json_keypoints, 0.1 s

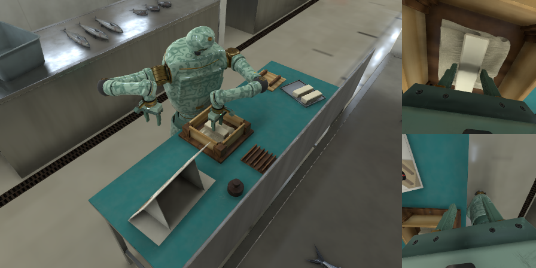R 401 -374 188, 0 0 -100, -77 -64 0, 60. L 464 -28 72, -2 1 -100, 42 -91 -2, 54. Base. Camera 1463 -587 1162, -64 29 -71, 42 91 0
{"right": {"points": [400.4, -374.0, 308.3, 431.5, -348.5, 188.3, 370.4, -399.9, 188.2]}, "left": {"points": [466.3, -29.6, 192.0, 479.6, -61.7, 71.3, 448.8, 5.9, 72.8]}, "base": [0.0, 0.0, 0.000]}

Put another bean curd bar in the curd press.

{"right": {"points": [400.2, -373.8, 308.4, 431.4, -348.3, 188.5, 370.2, -399.7, 188.3]}, "left": {"points": [465.7, -28.3, 238.6, 480.4, -62.1, 117.5, 446.8, 10.7, 119.7]}, "base": [-0.1, 0.1, 0.000]}
